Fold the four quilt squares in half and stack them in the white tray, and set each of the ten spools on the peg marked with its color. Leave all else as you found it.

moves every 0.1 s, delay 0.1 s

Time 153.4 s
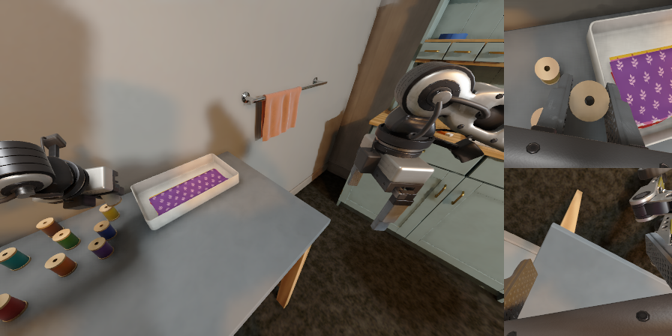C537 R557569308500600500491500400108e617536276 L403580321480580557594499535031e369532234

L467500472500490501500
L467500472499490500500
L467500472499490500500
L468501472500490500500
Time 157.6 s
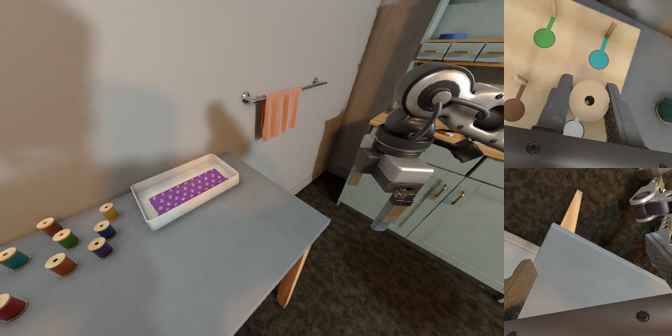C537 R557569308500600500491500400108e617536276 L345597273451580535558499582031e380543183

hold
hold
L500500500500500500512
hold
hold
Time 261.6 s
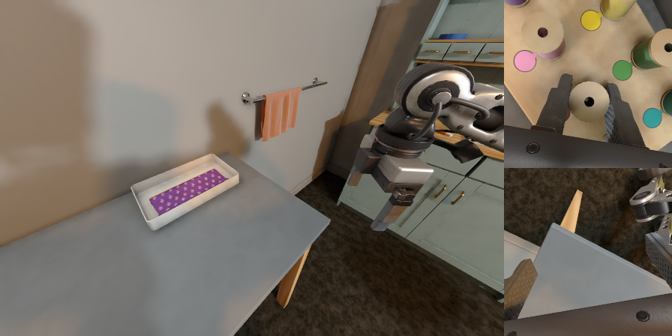C537 R557569308500600500491500400108e617536276 L334597259453588500499500600032e375531191

L500501500
hold
hold
L500500500500500500512
hold
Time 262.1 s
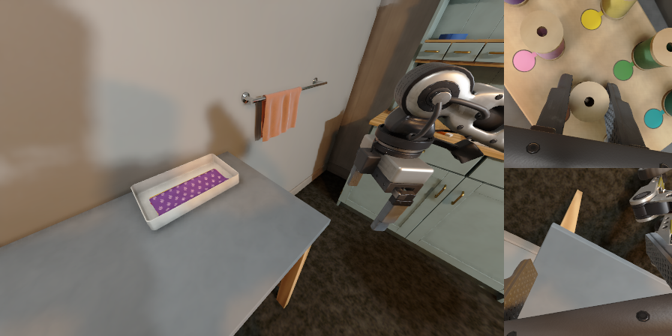C537 R557569308500600500491500400108e617536276 L334598259453588500499500600043e375531191

hold
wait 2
L500497500
L501493500
L501485500
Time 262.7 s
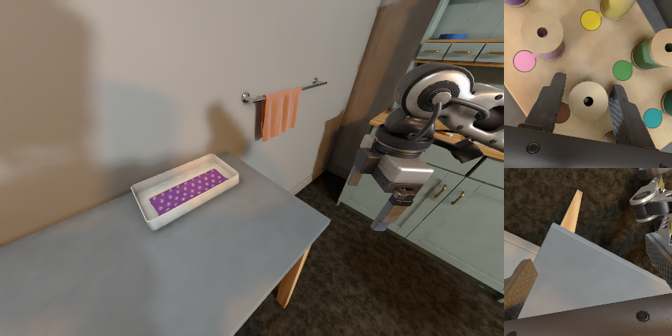C537 R557569308500600500491500400108e617536276 L335596259453588500499500600044e375531191

L500477500500500500503
L503473500500501499500
L508473502500503498508e502502496
L517478504499507497500e502505495
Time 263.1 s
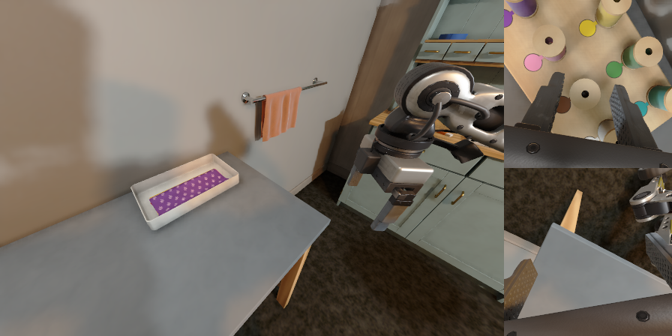C537 R557569308500600500491500400108e617536276 L337584260455589501502500600055e376531189

L526485506499511496508
L531489507499513495500
L533491508498514494509
L533491508498514494500
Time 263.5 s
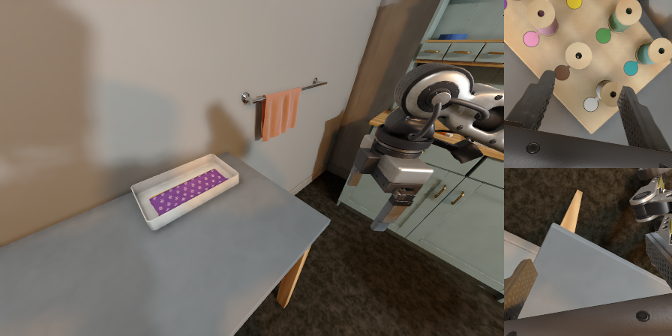C537 R556569308500600500491500400108e617536276 L351579263463592508522501597072e377532187

L533491508499514494507
L533491507499513495500
L533492508498513495505
L534494510498513495500e495504510
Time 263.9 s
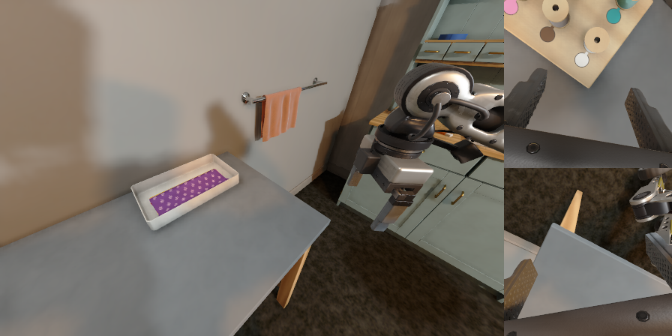C537 R556569308500600500491500400108e617536276 L366575267472595512542501591084e376532188

L536496512497513495506
L536496512497512496500
L536497512497512496505
L536497512497512496500
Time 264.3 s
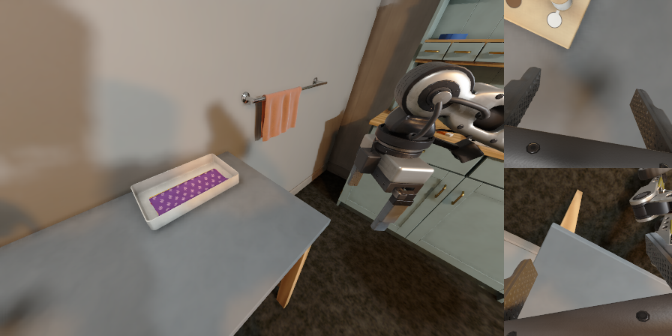C537 R557569308500600500491500400108e617536276 L382573272480597512558502581095e373533196

L536497512497513496505
L536497512497513496500
L536497512496512496505
L536497511496512496500
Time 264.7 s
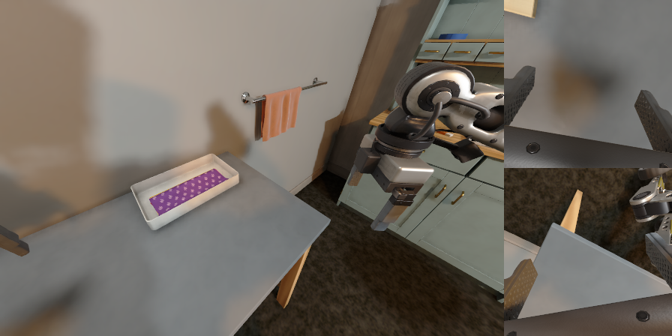C537 R556569308500600500491500400108e617536276 L396572276487599511571502570105e369533209

L537497511497513496504
L534497511498512497500
L529498510498510497500
L522498507498507497500
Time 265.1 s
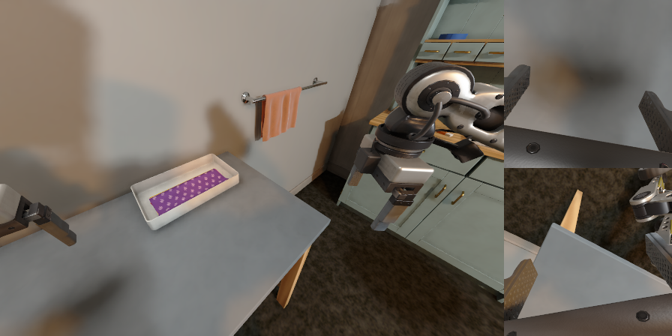C537 R556569308500600500491500400108e617536276 L410571281493599509583501556109e368534224

L514499504498505498500
L507499502
hold
hold
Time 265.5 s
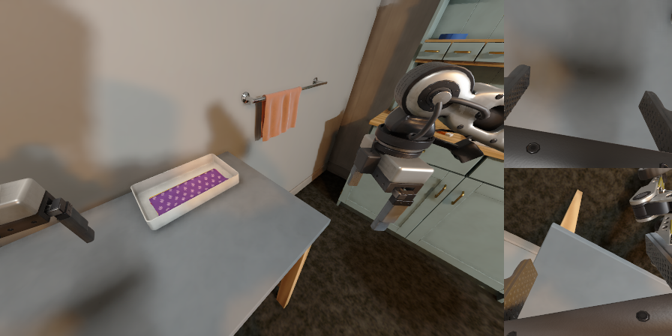C537 R556569308500600500491500400108e617536276 L414570282495600507585501553109e368534228

hold
hold
hold
hold
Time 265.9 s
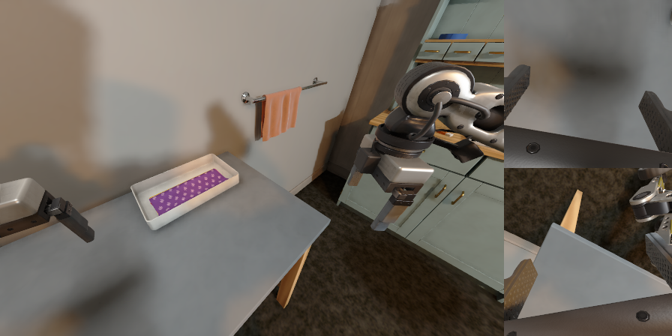C537 R556569308500600500491500400108e617536276 L414570282495600507585500553109e368534228

hold
hold
hold
hold
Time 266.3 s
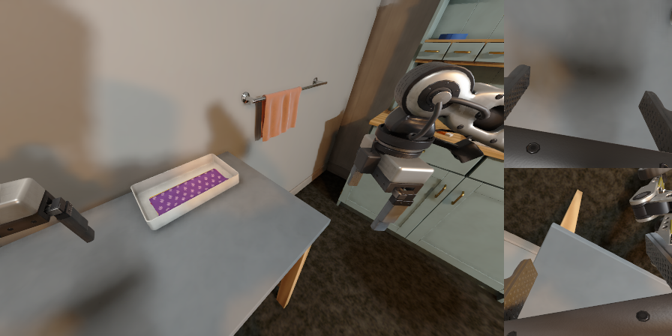C537 R557569308500600500491500400108e617536276 L414570282495600507585500553109e368534228

done
